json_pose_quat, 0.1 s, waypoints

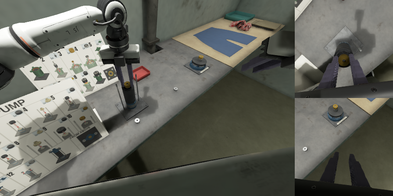R 409 -446 282, 52 -23 -82, -41 -91 -1, 28. L 504 22 185, 0 0 -100, -12 -99 0, 29. Base. Camera 144 -12 528, 60 -10 -79, -16 -99 0
{"right": {"position": [0.409, -0.446, 0.282], "rotation": [0.060, 0.933, -0.200, 0.293], "gripper": 0.028}, "left": {"position": [0.504, 0.022, 0.185], "rotation": [0.002, 0.998, -0.060, 0.002], "gripper": 0.029}, "base": [0.000, 0.000, 0.000]}

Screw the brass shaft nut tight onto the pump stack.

{"right": {"position": [0.410, -0.446, 0.282], "rotation": [0.058, 0.935, -0.193, 0.293]}, "left": {"position": [0.503, 0.024, 0.185], "rotation": [0.003, 0.955, -0.295, -0.001], "gripper": 0.000}}
